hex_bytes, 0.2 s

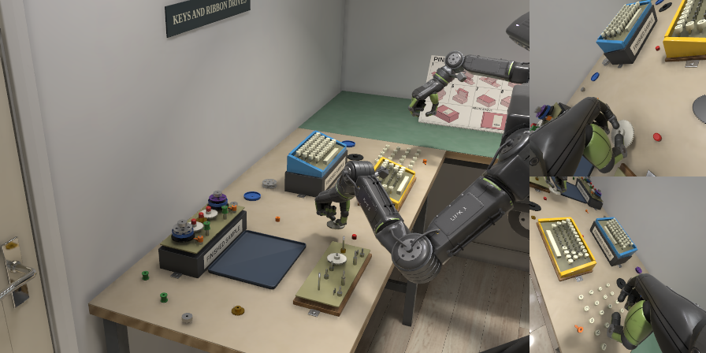R 564 692 2045, -1 100 0, -99 -1 -12, 10, tips 17 29 106, 17 65 108, 6 43 74, -10 40 66, -21 39 59. L 198 816 1485, 0 100 -1, 53 -1 -85, 3, tips 17 -33 107, 18 -57 109, 6 -43 66, -10 -40 59, -21 -40 53. Base. Camera 1687, 0 41 91, 100 0 0

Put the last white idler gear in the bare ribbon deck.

800800800800800800E4A8008008008008008008008008008008008008008008006CF94F6A3800800800FFF800800800800800800800800800800800800800800800800800800
